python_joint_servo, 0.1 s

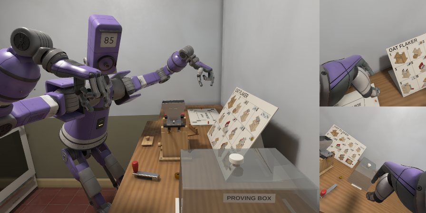R joints 113 75 -36 102 95 -86 4, 487 -340 319, 19 9 -98, 89 41 21, 17, tips 15 24 124, 15 69 125, 7 43 74, -10 40 66. L joints 147 81 -85 104 79 -86 57, 505 410 271, 15 -23 -96, -85 -52 -1, 26, tips 15 -18 124, 15 -75 126, 6 -43 74, -10 -40 66. Torso joints 370. Base. Camera 911 -657 437, -55 79 -25, 83 56 -6
right.servo_j([1.964, 1.308, -0.634, 1.785, 1.667, -1.506, 0.064])
right.gripper.move(0.017)
right.move_thumb(0.015, 0.024, 0.124)
right.move_index(0.015, 0.069, 0.125)
right.move_middle(0.007, 0.043, 0.074)
right.move_ring(-0.010, 0.040, 0.066)
left.servo_j([2.566, 1.419, -1.481, 1.813, 1.385, -1.493, 1.003])
left.gripper.move(0.026)
left.move_thumb(0.015, -0.018, 0.124)
left.move_index(0.015, -0.075, 0.126)
left.move_middle(0.006, -0.043, 0.074)
left.move_ring(-0.010, -0.040, 0.066)
torso.move(0.370)
base.move(0.000, 0.000, 0.000)

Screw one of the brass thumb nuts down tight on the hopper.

right.move_thumb(0.015, 0.025, 0.124)
right.move_middle(0.006, 0.043, 0.074)
right.move_ring(-0.010, 0.040, 0.065)
left.servo_j([2.519, 1.460, -1.476, 1.739, 1.270, -1.479, 1.104])
left.move_thumb(0.015, -0.018, 0.125)
left.move_ring(-0.010, -0.040, 0.067)
